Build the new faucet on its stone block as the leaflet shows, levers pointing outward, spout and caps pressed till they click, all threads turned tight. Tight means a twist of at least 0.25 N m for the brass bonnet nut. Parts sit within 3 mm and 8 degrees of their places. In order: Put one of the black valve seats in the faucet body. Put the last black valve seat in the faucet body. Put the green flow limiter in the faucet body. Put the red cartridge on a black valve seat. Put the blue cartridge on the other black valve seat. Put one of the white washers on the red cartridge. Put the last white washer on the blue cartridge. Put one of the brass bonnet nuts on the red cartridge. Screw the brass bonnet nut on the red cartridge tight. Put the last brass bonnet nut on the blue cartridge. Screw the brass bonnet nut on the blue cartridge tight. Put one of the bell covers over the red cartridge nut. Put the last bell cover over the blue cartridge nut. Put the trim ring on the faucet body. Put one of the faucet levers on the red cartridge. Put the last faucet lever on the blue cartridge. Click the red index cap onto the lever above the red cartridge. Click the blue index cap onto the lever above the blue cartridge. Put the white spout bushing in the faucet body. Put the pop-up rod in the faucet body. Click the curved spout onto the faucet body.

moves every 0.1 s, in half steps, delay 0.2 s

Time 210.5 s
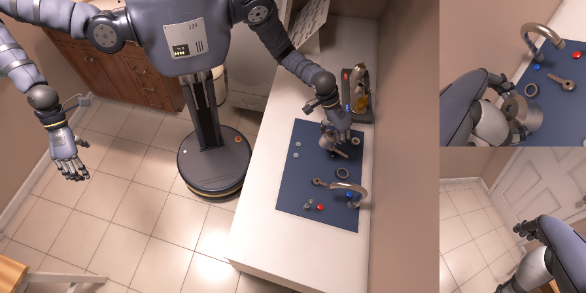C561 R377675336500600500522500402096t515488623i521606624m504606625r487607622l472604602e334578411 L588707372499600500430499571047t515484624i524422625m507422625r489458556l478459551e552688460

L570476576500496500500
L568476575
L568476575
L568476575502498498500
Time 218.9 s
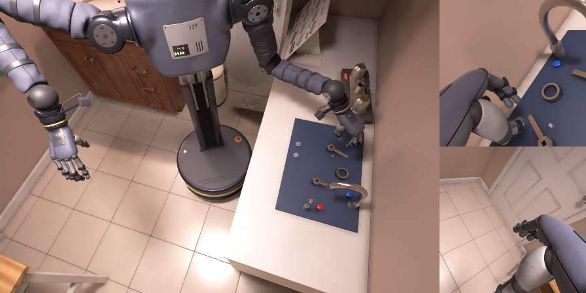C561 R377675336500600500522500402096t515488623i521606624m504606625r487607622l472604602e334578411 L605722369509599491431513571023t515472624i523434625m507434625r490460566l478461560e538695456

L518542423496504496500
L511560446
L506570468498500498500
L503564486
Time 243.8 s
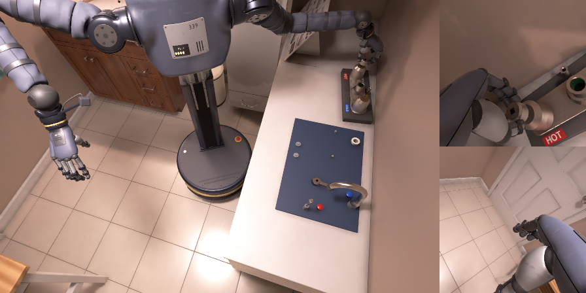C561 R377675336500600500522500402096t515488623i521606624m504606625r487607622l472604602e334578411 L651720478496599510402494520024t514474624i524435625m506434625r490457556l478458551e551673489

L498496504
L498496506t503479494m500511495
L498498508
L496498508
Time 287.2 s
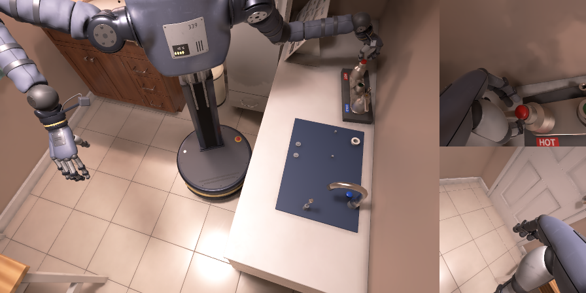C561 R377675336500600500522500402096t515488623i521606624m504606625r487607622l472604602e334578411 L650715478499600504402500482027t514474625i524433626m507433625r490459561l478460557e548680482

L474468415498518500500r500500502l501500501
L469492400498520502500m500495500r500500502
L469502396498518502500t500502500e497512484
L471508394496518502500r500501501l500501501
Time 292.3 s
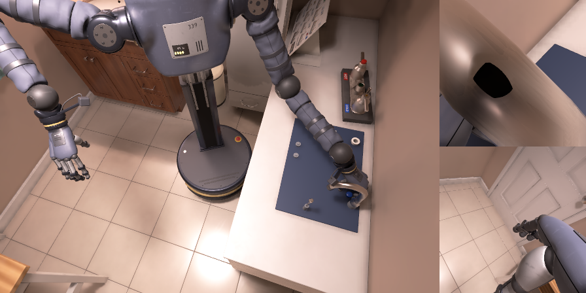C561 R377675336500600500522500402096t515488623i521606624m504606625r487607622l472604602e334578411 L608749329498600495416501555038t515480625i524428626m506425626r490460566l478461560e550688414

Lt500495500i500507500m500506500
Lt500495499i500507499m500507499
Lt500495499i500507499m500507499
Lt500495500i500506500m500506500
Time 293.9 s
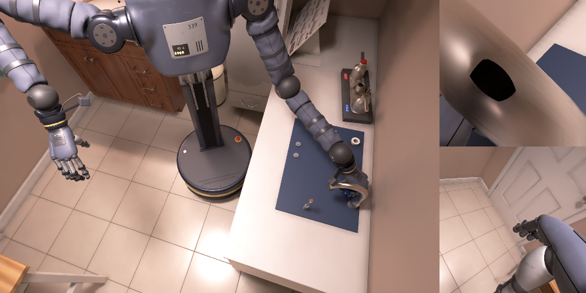C561 R377675336500600500522500402096t515488623i521606624m504606625r487607622l472604602e334578411 L608750329498600495416500555015t516470624i524441625m507439625r490460562l479460557e550688414

L500500500r500500497l500500498
L500492500
L500482502t500489497m500506498r500499498l500499498
L502474504t500491498i499504499l500499498
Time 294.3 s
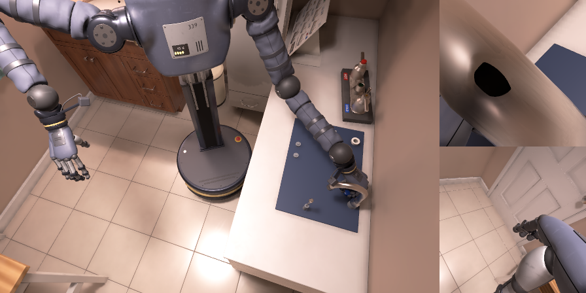C561 R377675336500600500522500402096t515488623i521606624m504606625r487607622l472604602e334578411 L607750329497600496416500555015t516470624i524441625m506439625r491460559l479460554e550688414

L504470508m500505498
L504468510r499499499l500499499
L503466516t500490497
L500462538
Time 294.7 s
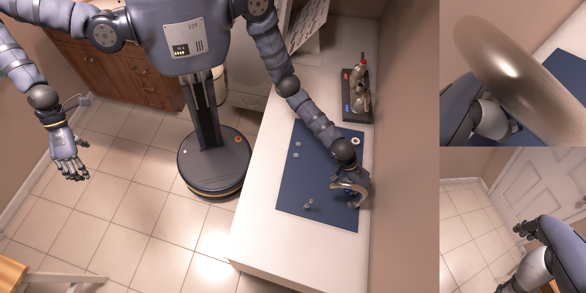C561 R377675336500600500522500402096t515488623i521606624m504606625r487607622l472604602e334578411 L608744330497600495416500555015t516470624i524441625m506439625r491459557l479460552e550688416

L495458564500498502500r500498499
L488464587
L485470599500498500500t500488497i499506498m500506498e493514598
L483472605502496500500t500487496m500507497e491508602
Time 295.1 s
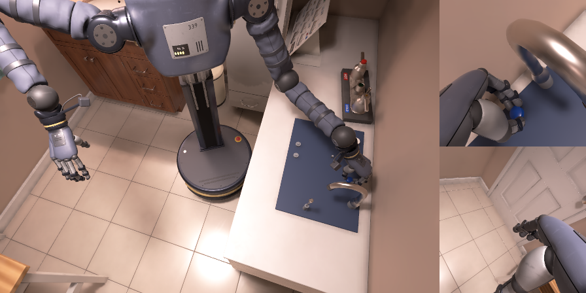C561 R377675336500600500522500402096t515488623i521606624m504606625r487607622l472604602e334578411 L607736340497600495416500554015t515470624i524441625m506439625r490458556l478459551e550691425

L483474605t500486496
L487476603500498500500
L493474606500498500500
L501472606500496502500
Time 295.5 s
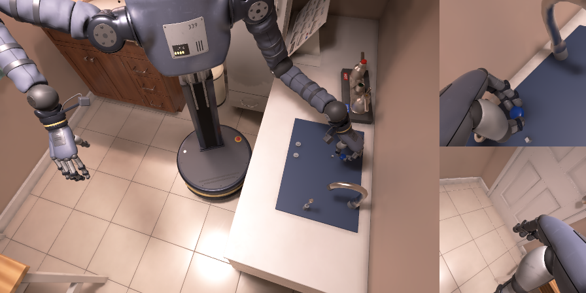C561 R377675336500600500522500402096t515488623i521606624m504606625r487607622l472604602e334578411 L604730363498600496415500552015t515470624i524442625m506439625r490457556l478459551e548693446

L511472605
L525472601502496500500
L537470596t500489497m500506498
L550470591500496500500t500490497i499505498
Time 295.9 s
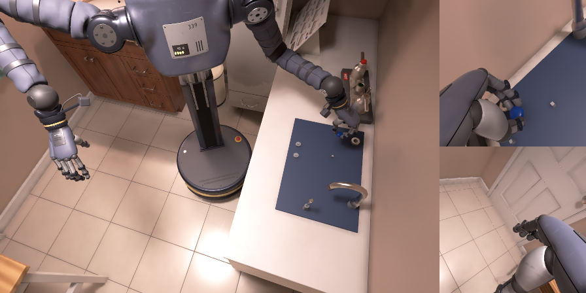C561 R377675336500600500522500402096t515488623i521606624m504606625r487607622l472604602e334578411 L605724386497600495414500551015t515470624i524442625m506439625r490457556l478459551e544690466

L560472585m500505498
L568474581502498500500t500490498i499504499
L574472576502496500500t501489497m499506498
L577472572t501488497i499505499
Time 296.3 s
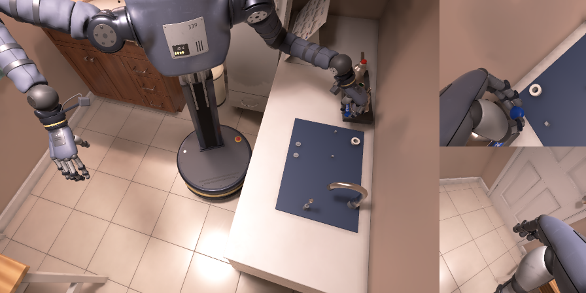C561 R377675336500600500522500402096t515488623i521606624m504606625r487607622l472604602e334578411 L616717405498600495413500549015t515470624i524442625m507438626r490457556l478459551e545683480

L577474570500496500500t501489497i499505498
L577478568t501488497m500507497
L571484564t501487496i499506498
L546504544500498498500t501486496m500508497
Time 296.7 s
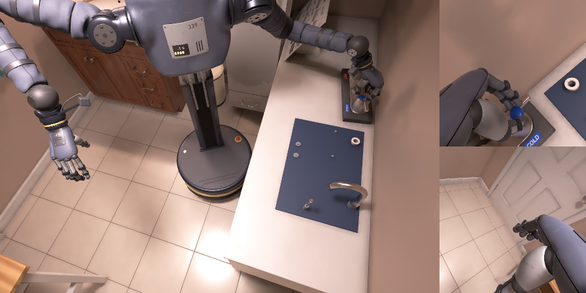C561 R377675336500600500522500402096t515488623i521606624m504606625r487607622l472604602e334578411 L632712420497600495411500546015t515470624i524442625m506438626r490457556l478459551e551676485

L521522521
L506520504t501488497i498505498m500506497
L500508500502500500500t501491498i499504499m500506498
hold
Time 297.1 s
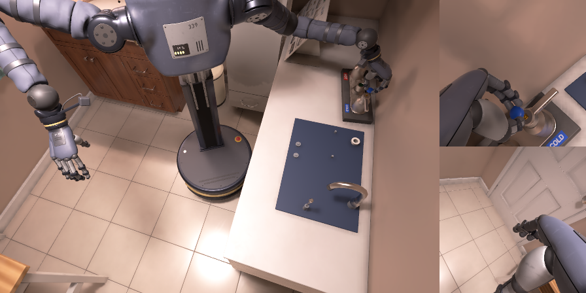C561 R377675336500600500522500402096t515488623i521606624m504606625r487607622l472604602e334578411 L641713428498600495411500545015t515470624i524442625m506439626r490457556l478459551e555672487

Lm500505498
L500502500t501490497
L500510500
L500518500
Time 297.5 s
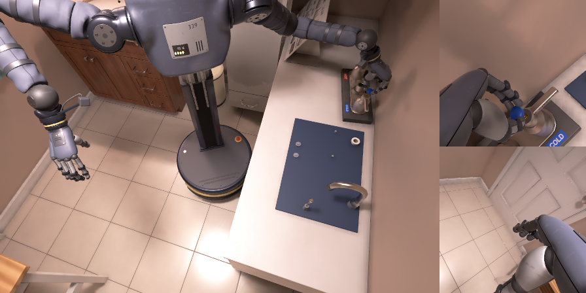C561 R377675336500600500522500402096t515488623i521606624m504606625r487607622l472604602e334578411 L641714428498600496411500546015t515471624i524442626m506439626r490457556l478459551e555673486

L498520500
L500518500
L500514500
L500510500
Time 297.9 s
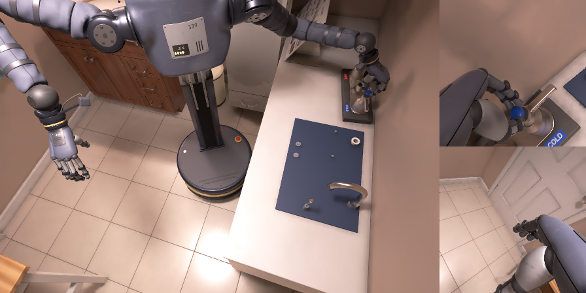C561 R377675336500600500522500402096t515488623i521606624m504606625r487607622l472604602e334578411 L641717428498600496411500545015t515470624i524442626m507438626r490457556l478459551e554673486

L500510500
L500508498
hold
L500502500
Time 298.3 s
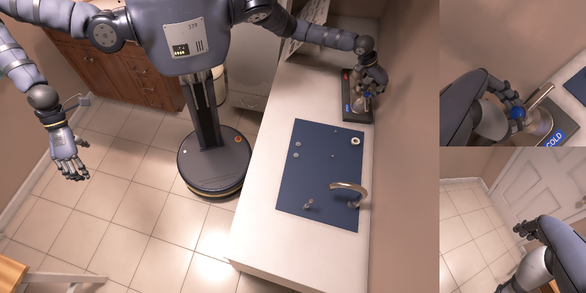C561 R377675336500600500522500402096t515488623i521606624m504606625r487607622l472604602e334578411 L641720428498600496411500545015t515470624i524442626m507439626r490457556l478459551e554674485

Lt501488497i498506498m499506498
Lt500490497i499504498m500505498
L500504500t501486496i498507497m500507497
L500508500t502474490i498512495m499513494r500500501l500500501
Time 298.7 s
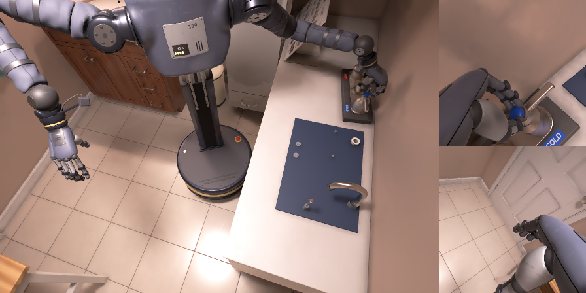C561 R377675336500600500522500402096t515488623i521606624m504606625r487607622l472604602e334578411 L641720428498600496411500545015t515470624i524442625m506439625r490457556l478459551e554674485

L500512500t505461482i496519492m499519491
L500518502t505461481m499519491
L500522502i497519492r500500499l501500499
L500528502t504460480
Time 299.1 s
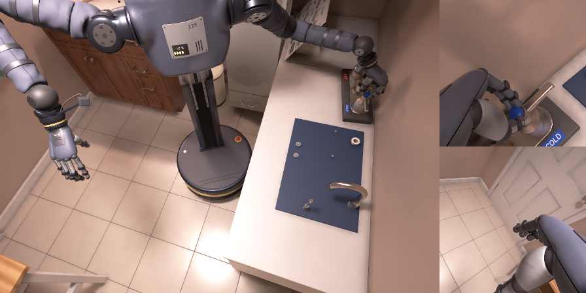C561 R377675336500600500522500402096t515488623i521606624m504606625r487607622l472604602e334578411 L641720428498600496411501546014t516470624i522442625m508439625r490457557l478459552e554675485

L500534502
L498538504
L498542504
L500544504
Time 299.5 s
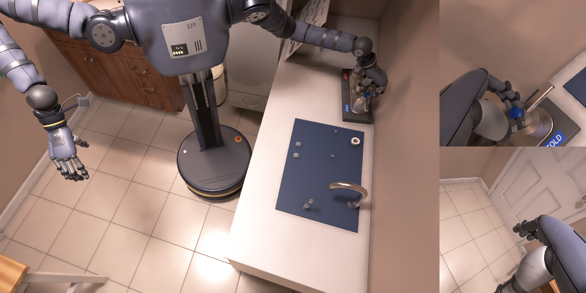C561 R376675336500600500522500402096t515488623i521606624m504606625r487607622l472604602e333578411 L641720428500600495411502546012t515470624i525446624m508440624r490457556l479459551e554675484

hold
hold
hold
L500522504
L498504504t503469487i496511495m498514494
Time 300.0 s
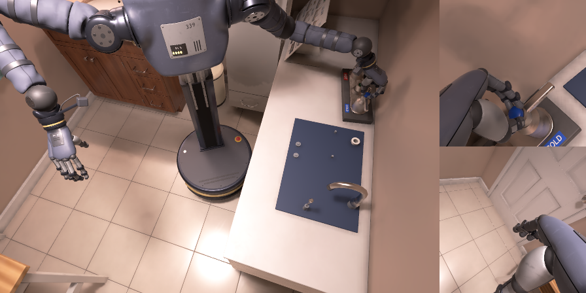C561 R376675336501600500522500402096t515488623i521606624m504606625r487607622l472604602e333578411 L641721428501600495411503546012t515470624i525446624m508440623r490457556l479459551e554675484

L500502502t501490497i498504498m499506497
Lt500502500i500500499m500501499
Lt500502500i500499500m500499500
Lt500503500i500498500m500498500
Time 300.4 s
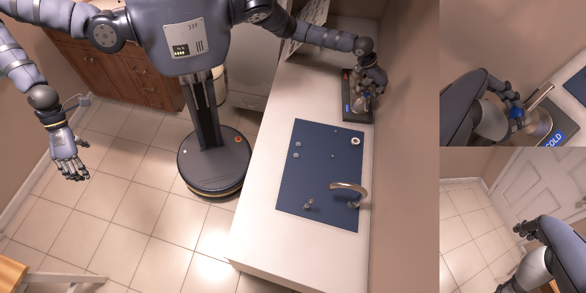C561 R377675336500600500522500402096t515488623i521606624m504606625r487607622l472604602e334578411 L641720428498600496411500546013t515471624i525445624m508439624r490457556l479459551e554675485

Lt500504500i500498500m500497500
Lt500503500i500491500m499494500r500500503l500500503
Lt500501500i500489500m499493500r500501504l500501503
L500496500i498492501m499497501r500502507l501502506
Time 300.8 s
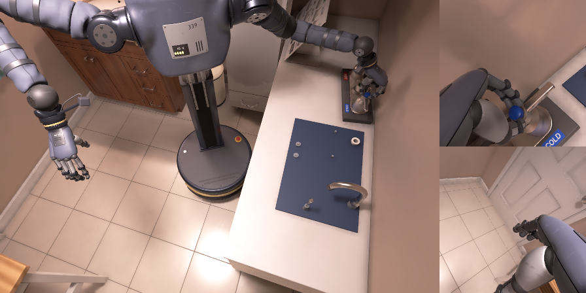C561 R377675336500600500522500402096t515488623i521606624m504606625r487607622l472604602e334578411 L641721428498600496411500545020t515474624i525442625m508436624r490457556l479459551e554675485

L500484500t500499501i498497501m499501501r500501504l500501503
L494470496r499499503l500500503
L467466484500498500500i500501500r500500502l500500502
L437476473500494500500r500500502
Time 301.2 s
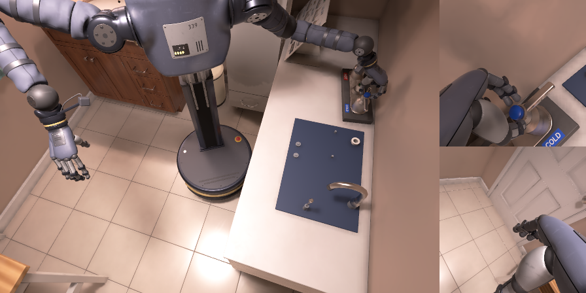C561 R377675336500600500522500402096t515488623i521606624m504606625r487607622l472604602e334578411 L641719428498600496411500545029t515475624i524432625m507431625r490459562l479460556e554674485

L418500464502494500500
L412522458502494500500t500503500i500497500m500496500r500501501l500500501
L416536448502492500500t500509500i500491500m500491500r500501501
L429542438502490500500
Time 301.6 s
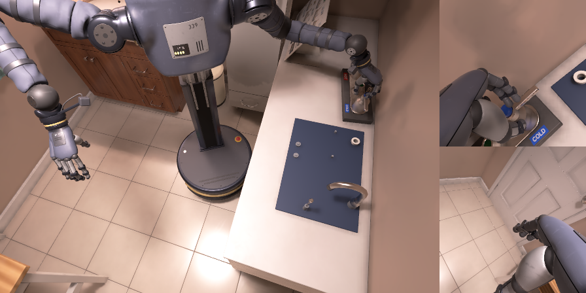C561 R377675336500600500522500402096t515488623i521606624m504606625r487607622l472604602e334578411 L630715423498600496410500543027t515474625i524432625m506433625r490459564l478460558e548677487

L462546424502490500500r500500501
L498546414502492498500m500498500r500500501
L532544413502492498500
L552540418502492500500e550516416
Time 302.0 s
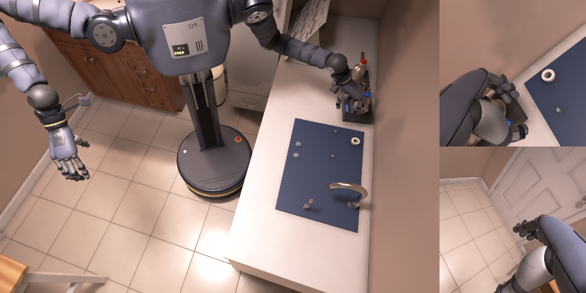C561 R377675336500600500522500402096t515488623i521606624m504606625r487607622l472604602e334578411 L615723410499600498407500536044t515482625i524424626m506424625r490460565l478460559e539686479

L556540427502492500500
L551540436502494498500
L532538460
L513534483
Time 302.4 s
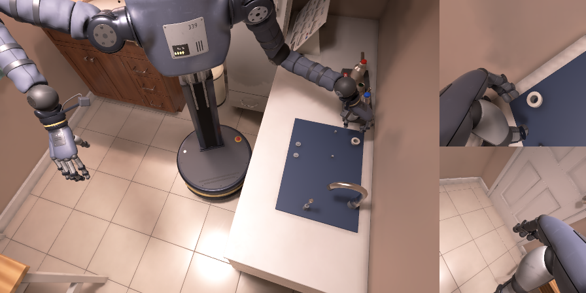C561 R377675336500600500522500402096t515488623i521606624m504606625r487607622l472604602e334578411 L624733392499600499405500531045t515483625i524424625m506423625r490460566l478460559e548690461

L502522498
hold
hold
hold
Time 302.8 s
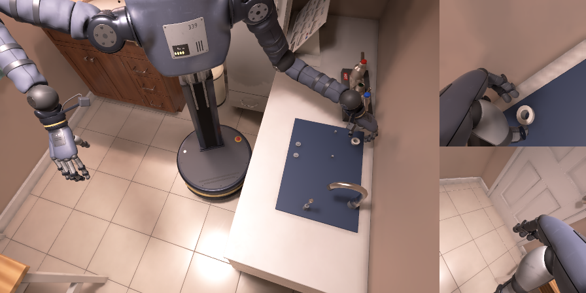C561 R377675336500600500522500402096t515488623i521606624m504606625r487607622l472604602e334578411 L629740387500600500404500530045t515483625i524424625m506423625r490460566l478460559e550691453

L500510500
L500522498
L500528498
L500528500
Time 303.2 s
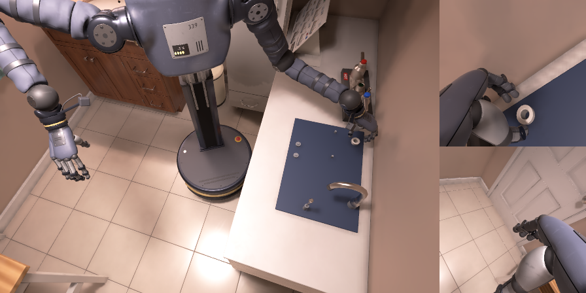C561 R377675336500600500522500402096t515488623i521606624m504606625r487607622l472604602e334578411 L629740387500600500404500530045t515483625i524424625m506423625r490460566l478460559e550691453

L500524500
L500520500
hold
hold
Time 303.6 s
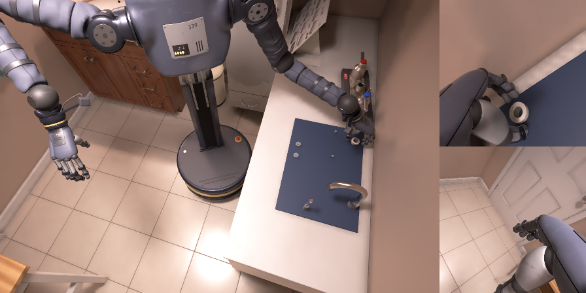C561 R377675336500600500522500402096t515488623i521606624m504606625r487607622l472604602e334578411 L629746387500600500404500530045t515483625i524424625m506423625r490460566l478460559e549691452

hold
Lt500493500i500505500m500505500
hold
Lt500493500i500505500m500505500
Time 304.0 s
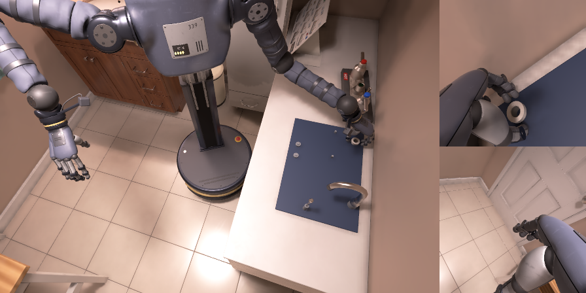C561 R377675336500600500522500402096t515488623i521606624m504606625r487607622l472604602e334578411 L629747387500600500404500530045t515483625i524424625m506423625r490460566l478460559e549691452

Lt500494500i500506500m500505500
Lt499495500i500506500m500505500
Lt499499500i500506500m500505500
Lt500495498i499502499m500502499
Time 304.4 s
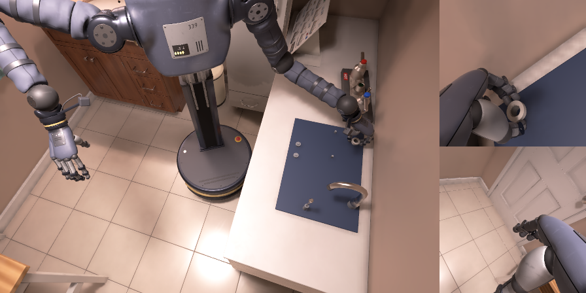C561 R377675336500600500522500402096t515488623i521606624m504606625r487607622l472604602e334578411 L629747387500600500404500530030t516475625i524431626m506430626r490460566l478460559e549691452

Lt501489497i499503499m500503498r500500498l501500499
Lt502482496i499504499m500505498r500500497l501500497
Lt502484496i499507498m500507498
Lr500500497
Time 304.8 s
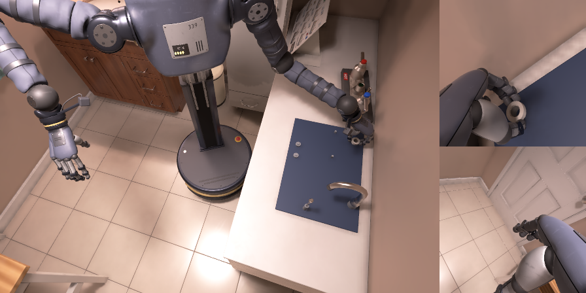C561 R377675336500600500522500402096t515488623i521606624m504606625r487607622l472604602e334578411 L629747387500600500404500530028t515474624i524432625m506430625r490460565l479460559e549691452

Lt501486496i499508498m499508497r500500497l500500498
Ll500500498
Lr500500497l500499498
hold
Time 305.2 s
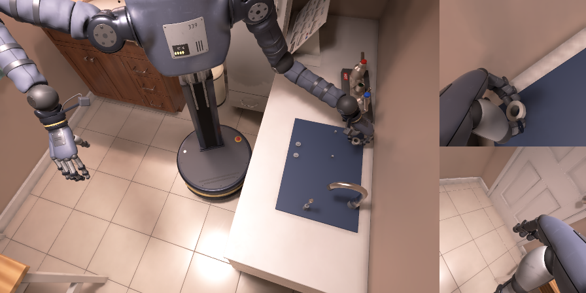C561 R377675336500600500522500402096t515488623i521606624m504606625r487607622l472604602e334578411 L629747387500600500404500530027t516473624i524432625m506430625r490460561l479460555e549691452

L500492500r500499497l500499498
L500478500
L500454502
L500426502r499499498l500499498
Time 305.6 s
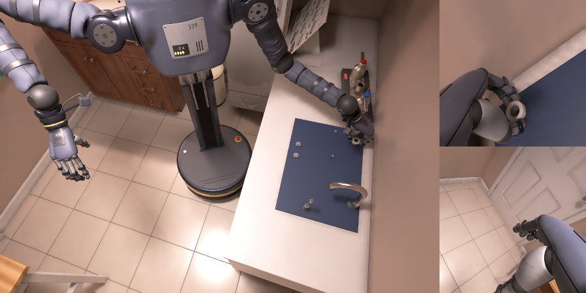C561 R377675336500600500522500402096t515488623i521606624m504606625r487607622l472604602e334578411 L629746386500600500404500530027t516473624i524432625m506431625r490459558l478459553e549691452

L498406504
L496398508
L487408529500498502500t500486496r500498499
L471430557
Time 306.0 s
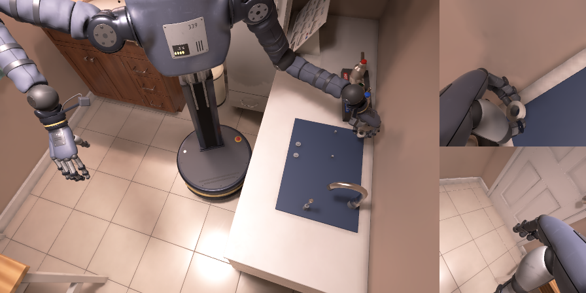C561 R377675336500600500522500402096t515488623i521606624m504606625r487607622l472604602e334578411 L628730387501600500404501530027t516473624i524432625m506431625r490458556l478458551e551690455

L460458580500496500500e468494571
L453482592
L457496598500496502500
L467502602502496502500
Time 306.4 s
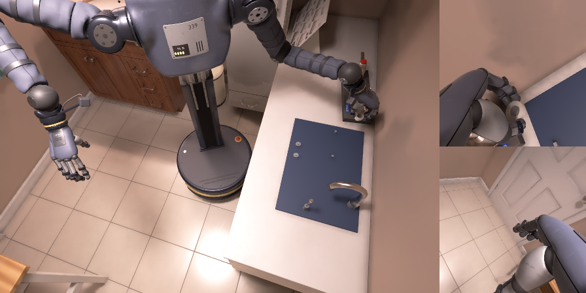C561 R377675336500600500522500402096t515488623i521606624m504606625r487607622l472604602e334578411 L622716400501600499404501527027t515473624i524433625m506431625r490457556l478458551e549688465

L489504604502496500500
L515502603500496500500
L539502596500496502500
L560502587500496500500
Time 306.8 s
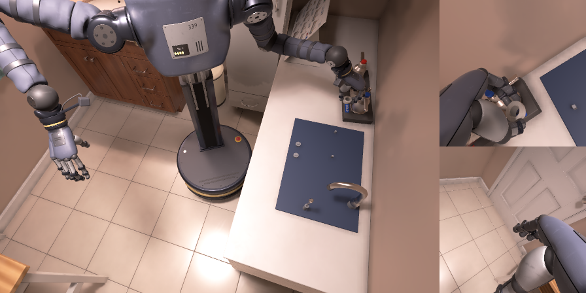C561 R377675336500600500522500402096t515488623i521606624m504606625r487607622l472604602e334578411 L617717422500600500403500525027t515473624i524433625m506431625r490457556l478458551e536686481

L574502576500496500500
L583502570502496500500
L583502568502496500500
L577506566
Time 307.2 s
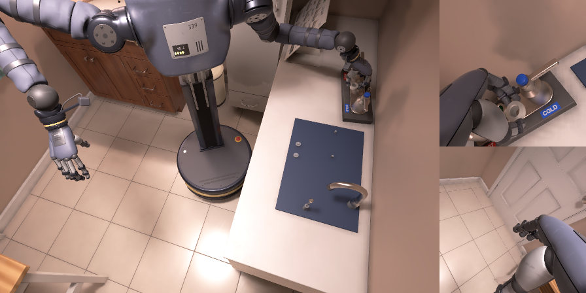C561 R377675336500600500522500402096t515488623i521606624m504606625r487607622l472604602e334578411 L630717440500600500402500522027t515473624i524433625m506431625r490457556l478458551e538680488

L560514549500498498500
L533526528500498498500
L510526508
L500514500
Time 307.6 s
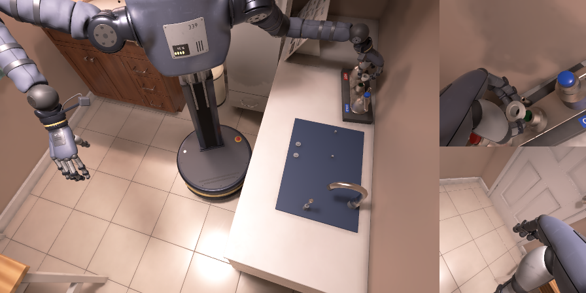C561 R377675336500600500522500402096t515488623i521606624m504606625r487607622l472604602e334578411 L645719453500600500402500520027t515473624i524433625m506431625r490457556l478458551e547675489

hold
hold
hold
L500512500
L500524500
